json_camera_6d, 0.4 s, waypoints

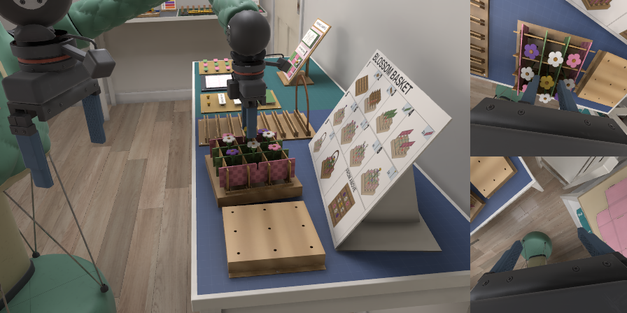R -217 -3 534, 3 87 49, -26 48 -84, 110. L 31 -63 897, 2 87 48, 20 47 -86, 36. Camera 516, -3 -87 -48
{"right": {"position": [-0.217, -0.003, 0.534], "rotation": [0.965, 0.105, -0.241, -0.261, 0.476, -0.840], "gripper": 0.110}, "left": {"position": [0.031, -0.063, 0.897], "rotation": [0.979, -0.119, 0.165, 0.202, 0.470, -0.859], "gripper": 0.036}}

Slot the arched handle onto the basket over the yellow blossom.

{"right": {"position": [-0.217, -0.003, 0.534], "rotation": [0.965, 0.104, -0.241, -0.261, 0.476, -0.840], "gripper": 0.110}, "left": {"position": [0.039, -0.098, 0.896], "rotation": [0.993, -0.076, 0.088, 0.114, 0.481, -0.869], "gripper": 0.032}}
